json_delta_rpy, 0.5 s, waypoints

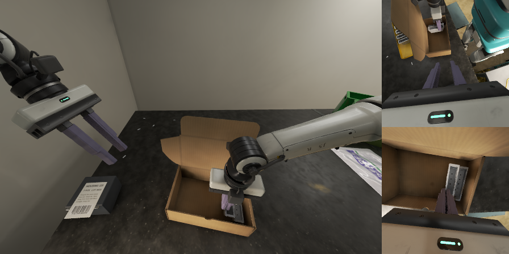R 343 -117 67, 3 -1 -100, -18 -98 0, 3. L 380 193 280, -9 -49 -87, -98 18 0, 34. Base. Head 0 37. Camera 157 0 529, 80 0 -60, 0 -100 0

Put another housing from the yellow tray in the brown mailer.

{"right": {"position": {"x": 0.0, "y": -3.1, "z": -25.7}, "grip": 0.11}, "left": {"position": {"x": -0.1, "y": -0.1, "z": 0.2}}, "head": {"pan": 0.1, "tilt": 0.0}}
